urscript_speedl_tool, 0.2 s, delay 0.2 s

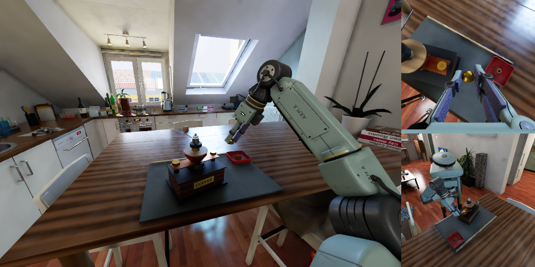R 121 183 489, -34 88 34, 70 0 72, 25. Base. Head 13 19. Camera 351, 0 32 95, 100 0 0

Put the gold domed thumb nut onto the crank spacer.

speedl(in_tool([0.085, -0.073, -0.100, 0.00, 0.00, 0.00]), a=5)
rq_move(222)
set_base([0.000, 0.000, 0.00])
set_head([0.00, 0.00])
